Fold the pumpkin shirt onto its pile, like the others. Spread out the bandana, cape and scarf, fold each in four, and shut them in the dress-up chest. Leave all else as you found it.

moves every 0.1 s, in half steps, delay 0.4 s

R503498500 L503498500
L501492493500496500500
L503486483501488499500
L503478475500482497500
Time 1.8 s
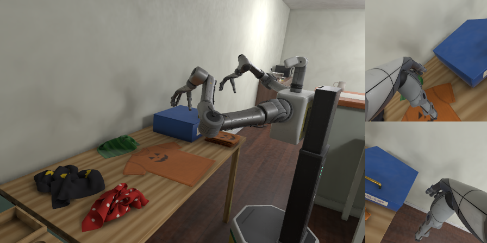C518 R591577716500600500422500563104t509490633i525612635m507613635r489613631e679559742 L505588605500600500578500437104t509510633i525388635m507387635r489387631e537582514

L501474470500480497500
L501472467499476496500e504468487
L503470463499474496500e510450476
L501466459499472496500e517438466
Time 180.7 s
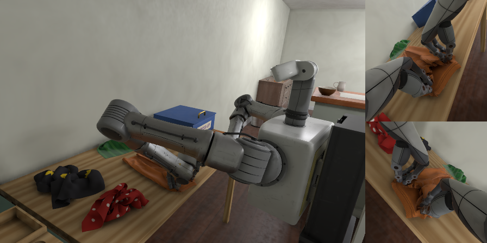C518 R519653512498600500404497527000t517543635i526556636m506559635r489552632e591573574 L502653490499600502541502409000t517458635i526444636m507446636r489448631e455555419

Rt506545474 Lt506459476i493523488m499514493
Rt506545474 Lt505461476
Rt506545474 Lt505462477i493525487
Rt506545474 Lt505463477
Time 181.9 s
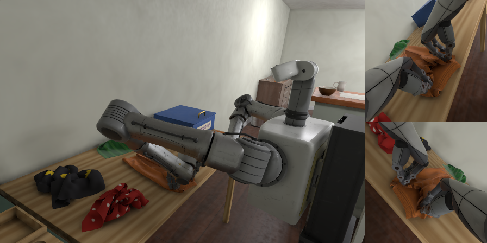C518 R519653512498600500404498527000t517544635i526556636m509559635r489551632e592573574 L502653490499600502541502409000t519449633i526445636m505458630r489449631e455555419

R500476500t506545474 L500476500t505465478
R500476500t506545474 L499474501t505465478
R500476500t506545474 L499476501499500501500t505465478
R500478500t506545474 L499478501t505465478
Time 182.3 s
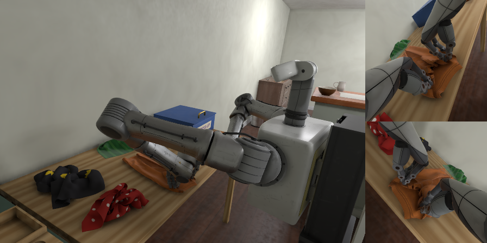C518 R518651512499600500403499526000t517544635i526556636m509559636r489551632e592571575 L501651490500600502541502409000t519448633i527444636m505458630r489449631e455553419

R499480501500500497500t506545474 L500480500t505465478e506476500
R500484500t506545474 L500484500499500499500t499506502i498501499m501487505r500496500
R499486499t506545474 L500486500
Rt506545474 Lt499502501i498504498m501490504
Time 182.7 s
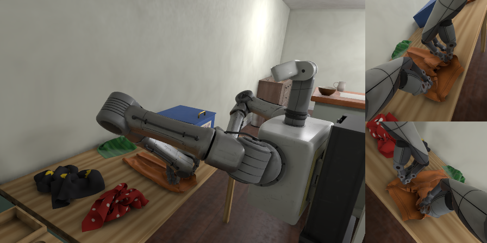C518 R518646513499600500403499526000t517544635i526556636m509559636r489551632e592567575 L501647491500600501542501409000t519448633i527444636m505458630r489449631e455549418

R501496499t506545474 L501496499t501484493i496514494m500499500
Rt506545474 Lt501484494i497514495m500499501
Rt506545474 Lt502492497i498510497m500497502
Rt506545474 Lt500499499i499507498m500495503
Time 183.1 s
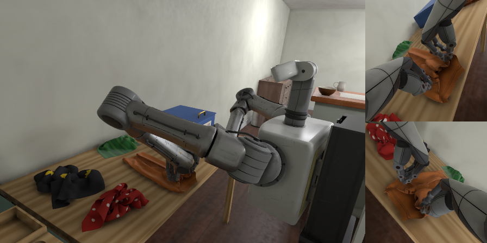C518 R518643513501600500403501526000t517544635i526556636m509559636r489551632e592563574 L500644491500600500542500409000t518451634i526442636m506451632r489445631e456544417

Rt506545474 Lt499505500i499503499m500494503
Rt506545474 Lt499505500
R501500499t506545474 L501500499501498501500t499508501i500498500m500490504r500496501
R501502499t506545474 Lt497519502i501486502m500482504r500489501
R501504499t506545474 L500500497503498503500t495528501i500476501m500473502r500479501
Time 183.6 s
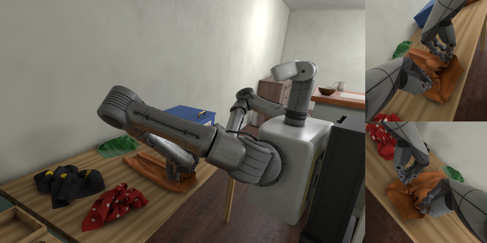C518 R518643513501600500403501526000t517544635i526556636m509559636r489551632e592563574 L500643491500600500542500409000t519450633i527442637m506451632r489445631e456544417

R501504499t506545474 L500500497504496501500t496525500i499479500m500480500r500476500
R503506500t506545474e499504499 L500500497504496501500i498484498m500484499
R503506500t506545474e500504500 L500502497506496503500t499506499i499493498m500491499r500491499
R503506500501500501500t506545474e499508499 L500502497504496504500
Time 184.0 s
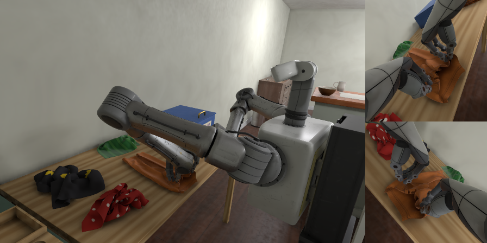C518 R518644513501600500403501526000t517544635i526556636m509559636r489551632e592563574 L500644491500600500543500410003t517459634i527439637m506441636r489440632e456544417

R503506497t506545474e499508501 L501504499503496503500
R503506497t506545474e499506501 L501504499t500499500i500501500m501500500
R503506500t506545474e499504499 L501506499
R503506500t506545474 L499506499
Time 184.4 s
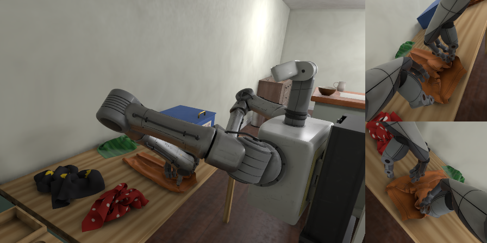C518 R518645513501600500403501526000t517544635i526556636m509559636r489551632e592564574 L500644491498600504545504411051t513483634i525415636m506417635r489417632e456547417

Rt506545474 L501508499
R501504499t506545474 L501506499
R501502499t506545474 L501504499
Rt506545474
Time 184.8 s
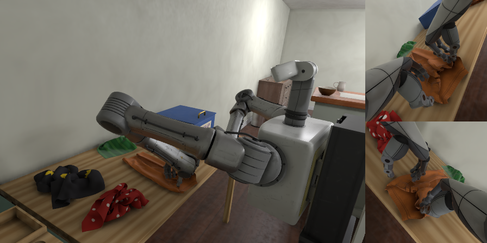C518 R518647513500600500403500526000t517544635i526556636m509559636r489551632e592565574 L500645491497600505547506412051t513483634i525416636m507416635r488415631e455549418

Rt506545474
Rt506545474
Rt506545474
Rt506545474
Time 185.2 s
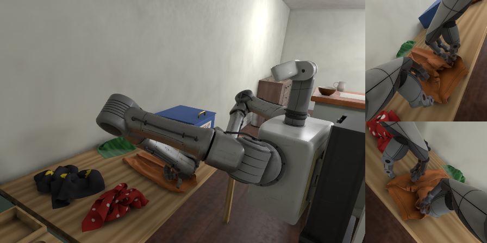C518 R518648513500600500403500526000t517544635i526556636m509559636r489551632e592566574 L500647491497600505547506412051t513483634i525416636m507416635r488415631e455550418

Rt506545474 L501500501500498500500
Rt506545474 L501502504499494499500
Rt506545474 L503506506499488499500
Rt506545474 L503508506499486499500
Rt506545474 L504510504500488500500
Rt506545474 L503512503
Rt506545474 L501512501500498500500e503508511
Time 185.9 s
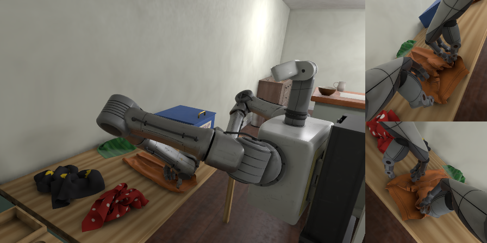C518 R518648513500600500403500526000t517544635i526556636m509559636r489551632e592566574 L500647491497600504548505413051t513483634i525416636m507416635r488415631e455551419

Rt506545474 L500512500
Rt506545474 L500510500
Rt506545474 L501508499
Rt506545474 L501506499
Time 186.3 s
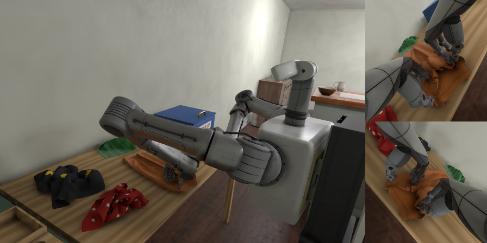C518 R518648513500600500403500526000t517544635i526556636m509559636r489551632e592566574 L500649492498600504555504417051t513483634i525416636m507416635r488415631e456553423

Rt506545474
Rt506545474
Rt506545474
Rt506545474
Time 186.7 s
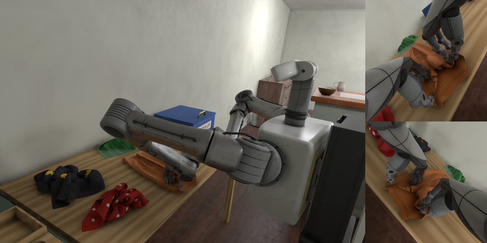C518 R518648513500600500403500526000t517544635i526556636m509559636r489551632e592566574 L500652492498600503555504417051t513483634i525416636m507416635r488415631e456555424

Rt506545474 L501500499
Rt506545474 L501502499
Rt506545474 L501504499
Rt506545474 L501506499
Rt506545474 L501506499
Rt506545474 L501506499t500500501i499500500
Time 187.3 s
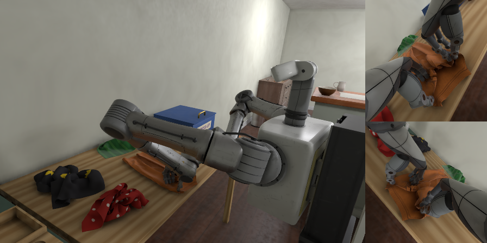C518 R518648513500600500403500526000t517544635i526556636m509559636r489551632e592566574 L500653492498600503555504417051t513483634i525416636m507416635r488415631e456555424

Rt506545474
Rt506545474 L501504499
Rt506545474
Rt506545474 L501504499
Rt506545474
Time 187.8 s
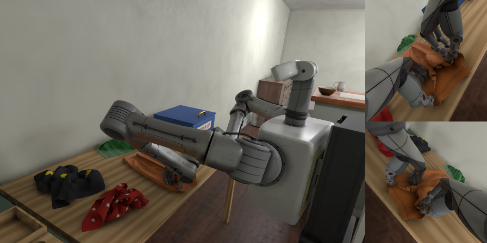C518 R518648513500600500403500526000t517544635i526556636m509559636r489551632e592566574 L500653492498600503555504417050t513482634i525416636m507416635r488415631e456556424

Rt506545474 Li500500499
Rt506545474 Lm499500500
Rt506545474
Rt506545474 Lm500501500
Rt506545474 L500502500t501496500i500504501m500504500r500504500
Rt506545474 L499502501t501495500m500505500r500505500
Rt506545474 L497502503i500504500m500505500r500505500
Rt506545474 L496504504t501495500i500505500m500505500r500505500
Rt506545474 L496504504t501495500i500505500m500505500r500505500
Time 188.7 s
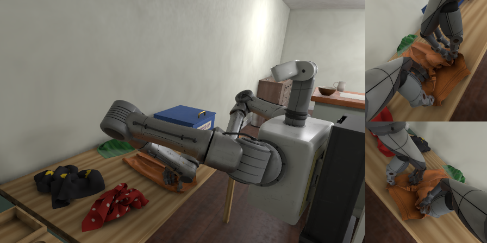C518 R518648513500600500403500526000t517544635i526556636m509559636r489551632e592566574 L500653492498600503555504417050t513482634i525416635m506416635r488415631e456556424

Rt506545474 L496504504i500505500m500505500r500505500
Rt506545474 L497504503t501495500i500505500m500505500r500505500
Rt506545474 Lt501494500i500505500m500505500r500505500
Rt506545474 Lt501494500i500505500m500505500r500505500
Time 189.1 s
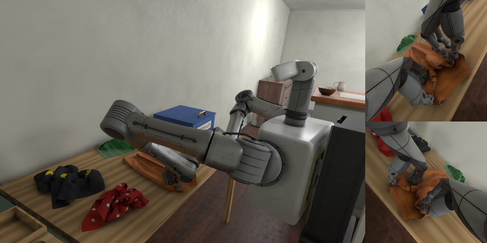C518 R518648513500600500403500526000t517544635i526556636m509559636r489551632e592566574 L500653493498600503555504417042t514480634i525420635m506422635r489421631e456556424

Rt506545474 Lt501493500i500506500m500505500r500505500
Rt506545474 Lt501493500i500506500m500505500r500505500
Rt506545474 Lt501493500i500506500m500505500r500505500
Rt506545474 Lt501493500i500507500m500505500r500505500
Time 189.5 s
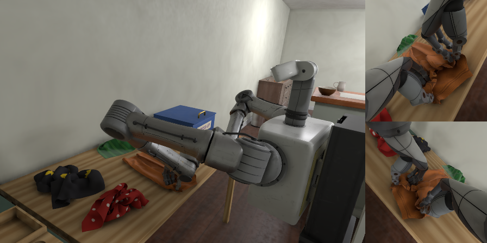C518 R518648513500600500403500526000t517544635i526556636m509559636r489551632e592566574 L499653494498600503555504417033t514477635i525426636m506427635r489428631e456556424

Rt506545474 L501506499t501493500i500507500m500505500r500505500
Rt506545474 Lt501492499i500507499m500505499r500505500
Rt506545474 Lt501492499i500508499m500506500r500505500
Rt506545474 Lt501492499i500508499m500505500r500505500
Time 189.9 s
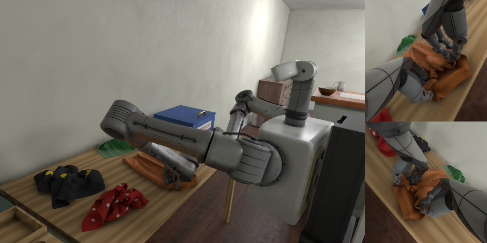C518 R518648513500600500403500526000t517544635i526556636m509559636r489551632e592566574 L499653494498600503555504417022t515471635i525432636m506433635r489434631e456556424

Rt506545474 L501504499t500498499m500505499r500505500
Rt506545474 Li499507499m500507499r500506500
Rt506545474 L501506499i499507498r500506500
Rt506545474 Lm500506499
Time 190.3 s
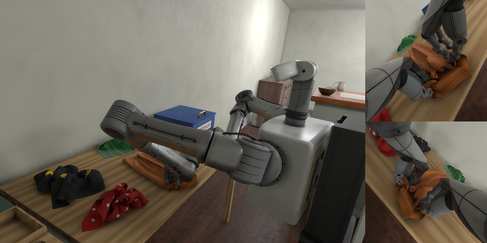C518 R518648513500600500403500526000t517544635i526556636m509559636r489551632e592566574 L499653494498600503555504417011t516465635i525439636m506438636r489440632e456556424

Rt506545474 Lt502485496i498507497m500503498
Rt506545474 Lt504469489i496514494m500507496r500501499
Rt506545474 Lt506457479i494522489m499511493
Rt506545474 Lt506457478i494524488m499512493
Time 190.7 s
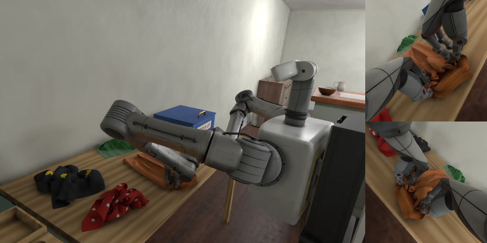C518 R518648513500600500403500526000t517544635i526556636m509559636r489551632e592566574 L499653494498600504555504417006t516466635i525445636m506443636r489447632e456556424

Rt506545474 Lt506458478i493524487m499513493
Rt506545474 Lt506458478
Rt506545474 Lt506457478i493525487m499514493
R500492500t506545474 L500496497t506457478
